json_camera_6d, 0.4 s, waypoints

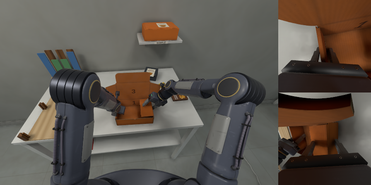R 66 92 775, -54 54 64, 84 33 43, 68. L -147 134 804, -4 33 94, 98 21 -4, 30. Base. Head 0 45. Camera 689, 0 -70 -71
{"right": {"position": [0.066, 0.092, 0.775], "rotation": [-0.022, -0.774, 0.632, 0.840, 0.329, 0.432], "gripper": 0.068}, "left": {"position": [-0.147, 0.134, 0.804], "rotation": [0.212, -0.919, 0.334, 0.977, 0.212, -0.036], "gripper": 0.030}, "base": [0.000, 0.000, 0.000], "head": [0.000, 0.787]}

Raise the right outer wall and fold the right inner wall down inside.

{"right": {"position": [0.065, 0.105, 0.797], "rotation": [-0.007, -0.883, 0.470, 0.962, 0.123, 0.245], "gripper": 0.051}, "left": {"position": [-0.147, 0.137, 0.808], "rotation": [0.211, -0.922, 0.324, 0.977, 0.213, -0.031], "gripper": 0.030}, "base": [0.000, 0.000, 0.000], "head": [0.002, 0.787]}
